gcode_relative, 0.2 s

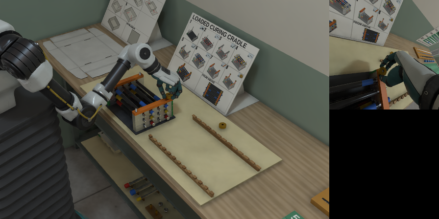R 528 -321 120, 0 0 -100, 66 -75 0, 18, tips 11 29 124, 25 64 125, 3 61 124, -10 42 56, -22 42 51. Base. Camera -617 -1262 1138, 62 52 -59, 64 -77 0

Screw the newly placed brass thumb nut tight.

G91 G1 X0.6 Y-0.6 Z0.1 A0.0 B0.0 C-2.6 S3.7
M100 (ring) -0.3 1.1 -0.3
